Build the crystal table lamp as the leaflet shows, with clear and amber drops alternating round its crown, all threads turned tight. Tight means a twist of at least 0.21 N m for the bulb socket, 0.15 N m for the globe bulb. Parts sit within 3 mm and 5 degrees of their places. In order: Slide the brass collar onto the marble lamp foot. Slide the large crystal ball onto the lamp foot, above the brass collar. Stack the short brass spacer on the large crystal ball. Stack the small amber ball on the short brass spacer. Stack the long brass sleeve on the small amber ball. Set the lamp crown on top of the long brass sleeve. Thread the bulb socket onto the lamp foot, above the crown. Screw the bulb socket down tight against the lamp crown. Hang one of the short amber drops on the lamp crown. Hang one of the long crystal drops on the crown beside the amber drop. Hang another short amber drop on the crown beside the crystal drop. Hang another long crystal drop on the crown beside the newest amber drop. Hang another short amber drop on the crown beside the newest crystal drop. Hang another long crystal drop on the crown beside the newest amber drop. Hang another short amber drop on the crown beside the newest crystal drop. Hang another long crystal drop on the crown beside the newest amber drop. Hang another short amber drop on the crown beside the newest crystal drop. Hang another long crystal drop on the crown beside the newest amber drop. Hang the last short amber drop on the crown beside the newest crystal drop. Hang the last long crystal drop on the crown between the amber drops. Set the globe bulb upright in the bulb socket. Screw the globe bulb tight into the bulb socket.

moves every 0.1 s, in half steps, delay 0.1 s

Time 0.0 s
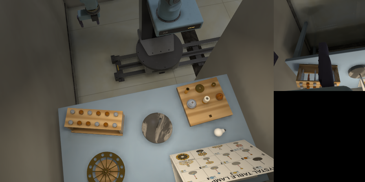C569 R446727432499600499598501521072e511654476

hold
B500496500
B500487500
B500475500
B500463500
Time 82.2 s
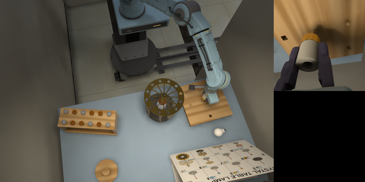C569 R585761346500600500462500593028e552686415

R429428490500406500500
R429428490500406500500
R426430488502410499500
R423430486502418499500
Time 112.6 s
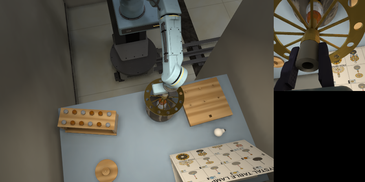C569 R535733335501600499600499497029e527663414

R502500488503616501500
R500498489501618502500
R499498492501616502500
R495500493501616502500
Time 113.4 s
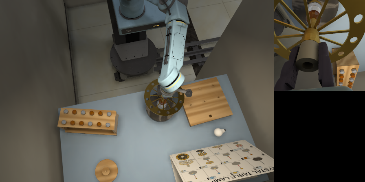C569 R531733332500600500481500402029e538673412

R492498508500616500500
R497498508500602500500
R500498506500580500500
R500498506500564500500e520520502
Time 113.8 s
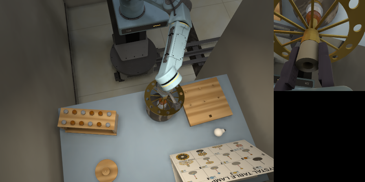C569 R529733333500600500417500445029e543677413

R502498506500560500500
R503498507500560500500
R503498507500560500500
R505498507500560500500
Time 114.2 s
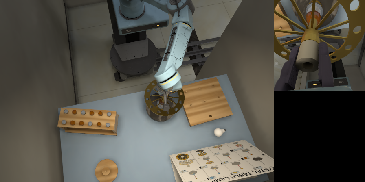C569 R528733335500600500401500486029e547680414

R505498507500560500500
R507498506500556500500
R506496504500550500500
R505496502500536500500
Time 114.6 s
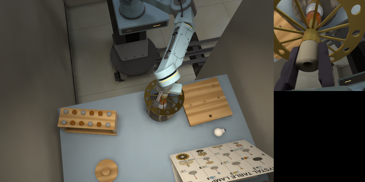C569 R528733337500600500404500528029e550684415

hold
hold
R504496498500502500512
hold
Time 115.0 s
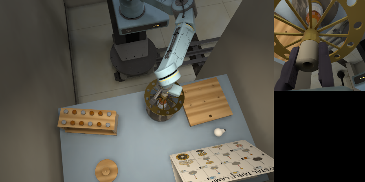C569 R528733337500600500408500538029e551684415

hold
hold
hold
hold
R501496497500476500500
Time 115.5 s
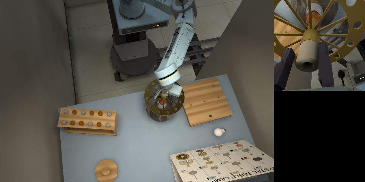C569 R528733337500600500408500539041e551684415

R498496494502446499500
R499496487502422499500e475478493
R499498483500404500500e472478490
R503500481499392498500e468474490
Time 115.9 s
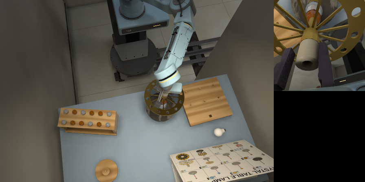C569 R528733335500600501400500494041e546680414

R508500482501390497500e465476489
R511500485502386499500
R512500488500386500500
R514498492499388498500
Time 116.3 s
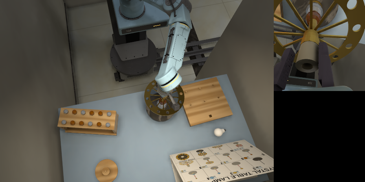C569 R529733332500600500439500421041e539674412

R517500493500388500500
R516500498500394500500
R516500502502406499500
R512498504502426499500
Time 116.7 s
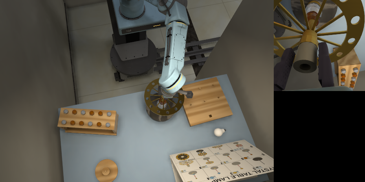C569 R533733331500600500517500401041e534670411

R508500503500446500500
R503500503500470500500
hold
R499502503e508502503
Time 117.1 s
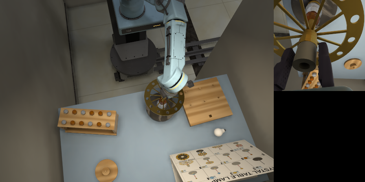C569 R534733332500600500549500413041e532669412

R496500506500502500482
R500500504500500500500
R498500501
hold
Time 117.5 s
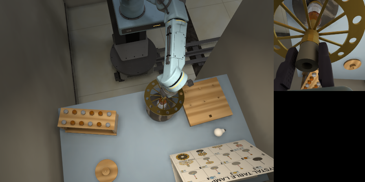C569 R534733333500600500549500413030e533668413

hold
hold
R501502497500500500492
hold
